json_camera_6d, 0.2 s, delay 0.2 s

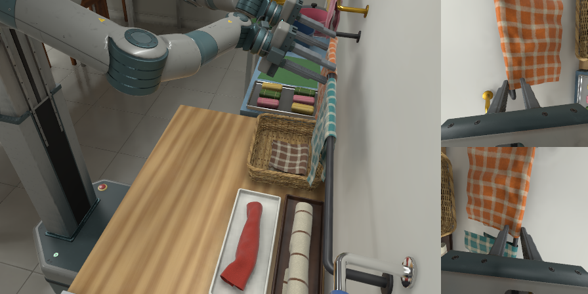R 273 -191 878, 91 41 5, 33 -65 -69, 31. L 323 -321 1025, 91 41 5, -33 65 68, 32. Base. Camera 1616, 3 -74 -67
{"right": {"position": [0.273, -0.191, 0.878], "rotation": [0.250, -0.640, 0.727, 0.327, -0.651, -0.685], "gripper": 0.031}, "left": {"position": [0.323, -0.321, 1.025], "rotation": [-0.249, 0.639, -0.728, -0.327, 0.652, 0.684], "gripper": 0.032}, "base": [0.000, 0.000, 0.000]}

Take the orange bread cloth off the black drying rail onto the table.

{"right": {"position": [0.281, -0.186, 0.879], "rotation": [0.250, -0.639, 0.727, 0.327, -0.651, -0.685], "gripper": 0.031}, "left": {"position": [0.326, -0.319, 1.026], "rotation": [-0.249, 0.638, -0.728, -0.329, 0.652, 0.683], "gripper": 0.031}, "base": [0.000, 0.000, 0.000]}
